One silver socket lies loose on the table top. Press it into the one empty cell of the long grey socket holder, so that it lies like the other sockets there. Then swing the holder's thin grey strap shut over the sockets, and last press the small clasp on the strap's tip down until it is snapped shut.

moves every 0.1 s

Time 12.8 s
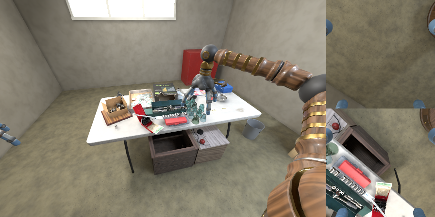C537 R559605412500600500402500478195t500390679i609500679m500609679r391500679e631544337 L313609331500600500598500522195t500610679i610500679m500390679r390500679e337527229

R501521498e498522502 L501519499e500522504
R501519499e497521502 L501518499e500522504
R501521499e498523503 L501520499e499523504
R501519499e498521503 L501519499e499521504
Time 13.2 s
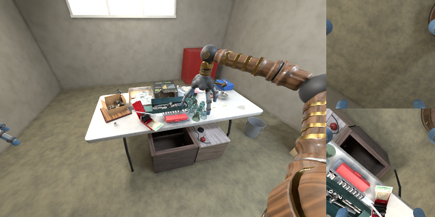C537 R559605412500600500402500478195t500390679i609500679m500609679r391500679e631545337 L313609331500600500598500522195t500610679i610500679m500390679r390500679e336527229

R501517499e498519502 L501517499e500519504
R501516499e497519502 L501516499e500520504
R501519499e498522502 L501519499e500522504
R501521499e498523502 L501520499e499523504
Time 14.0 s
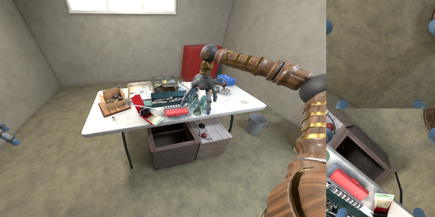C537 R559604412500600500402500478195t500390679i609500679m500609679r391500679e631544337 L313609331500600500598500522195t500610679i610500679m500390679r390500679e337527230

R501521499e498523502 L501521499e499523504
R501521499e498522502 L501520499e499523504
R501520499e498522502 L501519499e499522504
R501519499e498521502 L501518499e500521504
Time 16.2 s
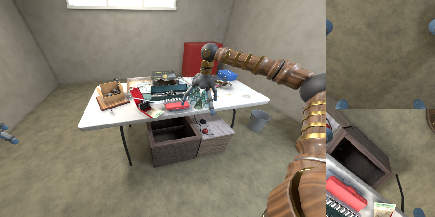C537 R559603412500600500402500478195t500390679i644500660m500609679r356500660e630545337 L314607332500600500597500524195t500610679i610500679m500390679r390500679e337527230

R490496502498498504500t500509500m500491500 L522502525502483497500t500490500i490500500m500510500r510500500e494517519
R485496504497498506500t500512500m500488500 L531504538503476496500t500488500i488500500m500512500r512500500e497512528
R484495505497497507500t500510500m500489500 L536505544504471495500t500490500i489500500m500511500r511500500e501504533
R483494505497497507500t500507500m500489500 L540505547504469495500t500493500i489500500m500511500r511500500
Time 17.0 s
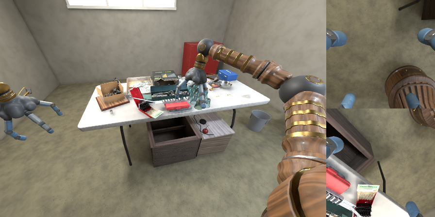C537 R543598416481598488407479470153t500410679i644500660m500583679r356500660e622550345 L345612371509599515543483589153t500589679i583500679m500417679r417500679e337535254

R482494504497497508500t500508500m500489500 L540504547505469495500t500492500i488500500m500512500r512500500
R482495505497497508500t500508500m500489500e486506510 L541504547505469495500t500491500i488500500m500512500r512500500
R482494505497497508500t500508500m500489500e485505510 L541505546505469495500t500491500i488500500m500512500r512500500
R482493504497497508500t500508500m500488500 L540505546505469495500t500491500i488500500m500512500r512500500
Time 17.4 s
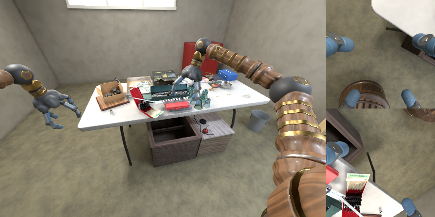C537 R534595419470594482412466467130t500420679i644500660m500570679r356500660e616552349 L363615392507597524496476597128t500579679i569500679m500431679r431500679e343533269

R482494504497498507500t500508500m500488500 L539505546506469495500t500491500i488500500m500512500r512500500
R481495505497498507500t500508500m500488500 L540504547506468495500t500491500i488500500m500512500r512500500
R481495505498497508500t500508500m500488500 L540504547505468495500t500489500i488500500m500512500r512500500
R482494504498497508500t500511500m500487500 L539505546505470495500t500488500i495500500m500505500r505500500e527511547
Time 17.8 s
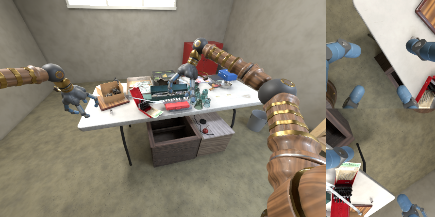C537 R525593421461589477418455465106t500430679i644500660m500556679r356500660e610557353 L380617413501595532449473582102t500567679i555500679m500445679r445500679e354530287

R482494504497498508500t500512500m500487500 L537506545505471496500t500488500i495500500m500505500r505500500e528516546
R480494504497498508500t500512500m500487500 L531511543504474496500t500488500
R481494504498497508500t500513500m500487500 L525515541504478497500t500494498i488500497m500512497r512500497
R481494504498497508500t500513500m500494500 L517520537503484498500t500498500i499500500m500501500r501500500
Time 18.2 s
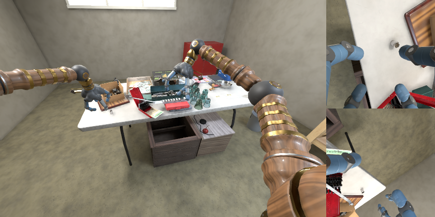C537 R516591423452583471425444464075t500446679i644500660m500541679r356500660e604560356 L393623432494593536422474556083t500554678i548500678m500452678r452500678e367536305

R481494504498498508500t500513499m500494499 L509524533502489499500t500497499i497500499m500503499r503500499
R480494504498498508500t500513500m500496500e479506509 L501530529502494500500t500498501i505500501m500495501r495500501
R481494504498498508500m500498500e479503509 L496534527502498500500
R480494504498498508500t500506498i501500499m500488496r499500499 L493536526
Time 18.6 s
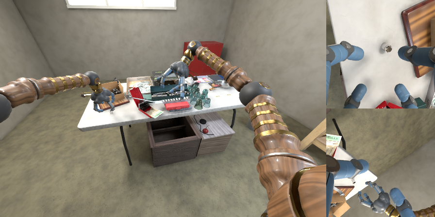C537 R508588425443575467434434464057t500460679i644500660m500537679r356500660e597563359 L393637445493593536417474549084t500553679i551500678m500449678r449500678e377549317

R481494504498498508500t500502500i502500498m500499500r498500498 L492535525501500501500
R485496502498498506500t500503499m500496499 L493529519
R490497501499499504500t500511497i499500500m500488495r501500500 L495520513
R495497500t500501501i503500497m500503501r497500497 L496509506
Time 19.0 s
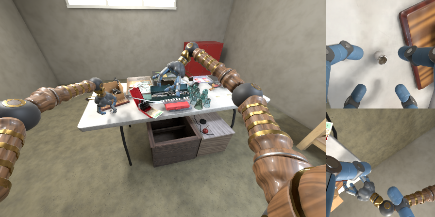C537 R502587427438570463440428464040t500467677i641500662m500527676r359500662e590565361 L392649453492593536417474550085t500553679i552500679m500448679r448500679e386562325

R498497498500500501500t500500501i505500496r495500496
Ri505500496r495500496
Ri505500496r495500496
hold
hold
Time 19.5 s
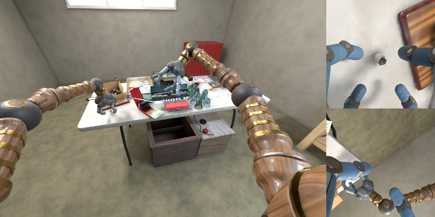C537 R501587427438569463440428465051t500465679i645500658m500536679r355500658e590565361 L391649454492593537417473549085t500553679i552500679m500448679r448500679e386562325

hold
R499498497i502500498r498500498 L500498498
hold
R500499498
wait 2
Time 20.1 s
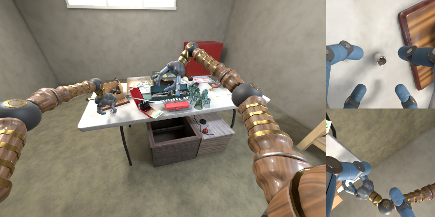C537 R501586427438569463440428465051t500465679i644500659m500536679r356500659e590565361 L391649454492593537417473549085t500553679i552500679m500448679r448500679e386562325

L500505501t500494500i495500500m500505500r505500500
L499512503t500488500i489500500m500511500r511500500
L500517504t500487500i489500500m500511500r511500500
L500517505t500487500i488500500m500512500r512500500
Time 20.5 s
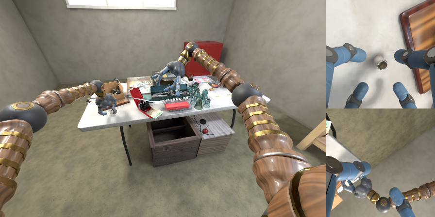C537 R501586427438569463440428465051t500465679i644500659m500536679r356500659e590565361 L391654455492593536417474549067t500542679i544500679m500456679r456500679e388566327

L500513504t500487500i488500500m500512500r512500500
L499511502t500487500i488500500m500512500r512500500
L500507501t500487500i488500500m500512500r512500500
L500506500t500487500i488500500m500512500r512500500
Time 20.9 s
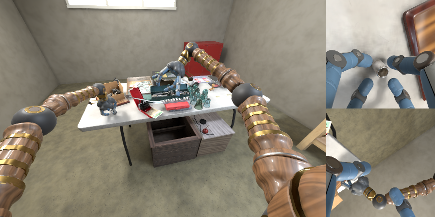C537 R501586427438569463440428465051t500465679i644500659m500536679r356500659e590565361 L391659457492593536417474549038t500527679i531500679m500469679r469500679e392571329

L500503500t500489500i488500500m500512500r512500500
L500502500t500494500i488500500m500512500r512500500
Lt500496498i496500498m500504498r504500498
L500500498t500493496i494500495m500507495r507500495
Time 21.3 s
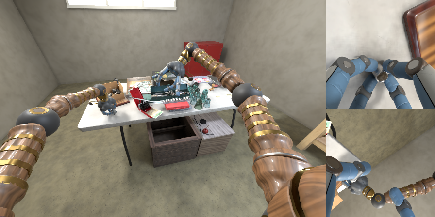C537 R501586427438569463440428465051t500465679i644500659m500536679r356500659e590565361 L391661458492593536417473549020t500518680i520500680m500479680r480500680e393573329

L500501499t500489493i489500492m500511492r510500492
L500501499t500489494i488500493m500514492r512500493
Lr510501495
L500500498t500491495
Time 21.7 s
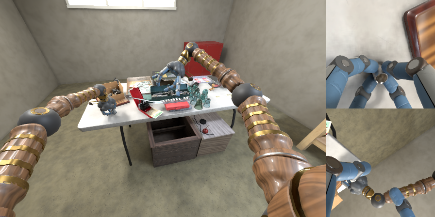C537 R501586427438569463440428465051t500465679i644500659m500536679r356500659e590565361 L391661459492593536417473549017t500516678i519500677m500479678r482500677e394573330

Li490500495
hold
hold
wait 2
L501490495
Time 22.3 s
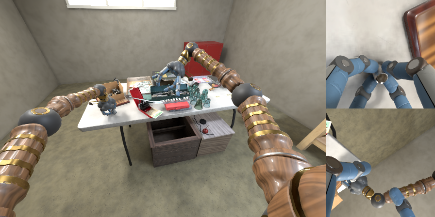C537 R501586427438569463440428465051t500465679i644500659m500536679r356500659e590565361 L391661459492593536417473549017t500516678i519500677m500479678r481500677e394573330

L503479491
L506465488502502499500
L511456484503504498500
L516449481504507498500
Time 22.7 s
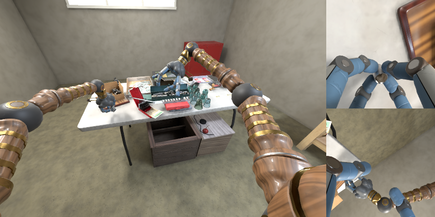C537 R501586426438569463440428465051t500465679i644500659m500536679r356500659e590565361 L394648454494592539418473551017t500516678i519500677m500479678r482500677e384561324

L522447481505510497500
L527449480506512496500
L530454480507514496500
L535461480508515496500m501514492
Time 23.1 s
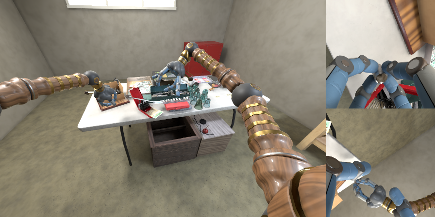C537 R501586427438569463440428465051t500465679i644500659m500536679r356500659e590565361 L405627446504588548427470562017t500516678i519500677m500479678r482500677e372546313

L540467480509516495500
L545475479510518494500
L549481479511520494500
L553485479512521494500
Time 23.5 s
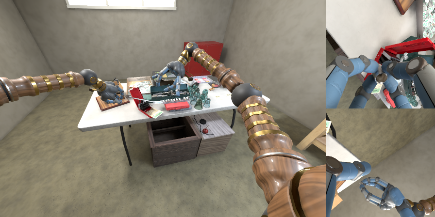C537 R501586427438569463440428465051t500465679i644500659m500536679r356500659e590565362 L425616438524579557443464574017t500516678i519500677m500479678r482500677e363543304

L555487479512521494500
L556488479512521494500
L555488479512521494500
L556489479512521493500t500490495r508501496
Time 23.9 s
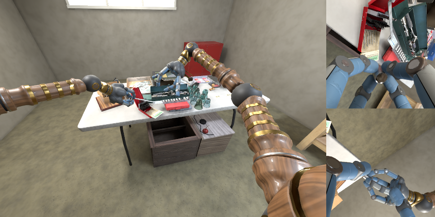C537 R501586427438569463440428465051t500465679i644500659m500536679r356500659e590565362 L450610429547566558464454581017t500516678i519500677m500479678r482500677e358551301

R499500498 L555489480512521493500
R495504496 L555488480512521494500
R491509494 L554489480511521494500
R488514491 L544491484509517495500
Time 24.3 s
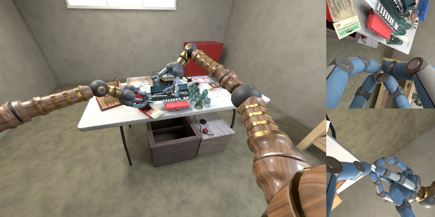C537 R499589426438569463440428464051t500465679i644500659m500536679r356500659e590567362 L475605420569552550485442580017t500516678i519500677m500479678r482500677e358568304

R485517489e498512502 L531493489507512496500
R483518488e498511501 L516496493504506497500
R483518488e497512501 L505498497
R483519488e496515501
